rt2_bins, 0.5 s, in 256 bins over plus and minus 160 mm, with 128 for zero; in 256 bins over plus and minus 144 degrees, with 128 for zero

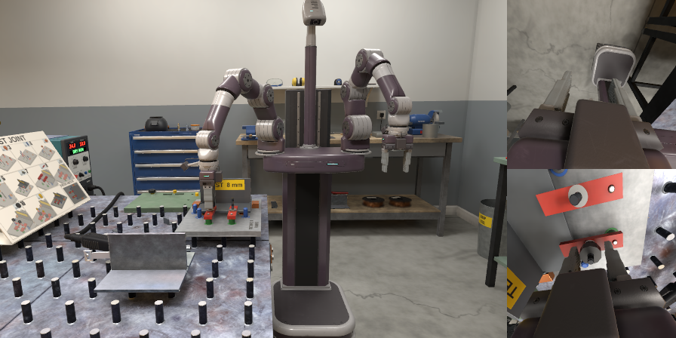R 410 -407 129, 1 0 -100, 100 -1 1, 44. L 329 262 231, -1 0 -100, -3 -100 0, 65. Base. Camera 1570 -211 481, -98 -3 -19, -3 100 -2

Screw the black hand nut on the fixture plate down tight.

0 128 128 128 128 128 162 197 128 128 128 128 128 128 79 128 128 128
